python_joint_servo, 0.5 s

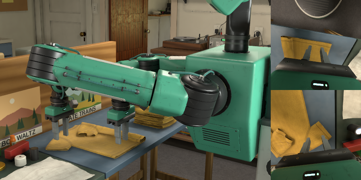R joints 87 -10 -93 49 -91 86 -120, 665 150 47, -1 0 -100, 0 100 0, 40. L joints 105 29 -113 124 91 -67 91, 435 70 56, 1 -5 -100, 2 100 -4, 31. Torso joints 493. Base. Camera -310 1120 579, 53 -81 -25, -84 -55 1
right.servo_j([1.514, -0.181, -1.628, 0.861, -1.581, 1.504, -2.099])
right.gripper.move(0.040)
left.servo_j([1.830, 0.503, -1.973, 2.159, 1.595, -1.175, 1.587])
left.gripper.move(0.031)
torso.move(0.493)
base.move(0.000, 0.000, 0.000)

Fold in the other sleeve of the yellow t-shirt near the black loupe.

right.servo_j([1.502, -0.280, -1.631, 0.712, -1.581, 1.500, -2.148])
right.gripper.move(0.037)
left.servo_j([1.816, 0.630, -2.017, 2.203, 1.542, -1.166, 1.516])
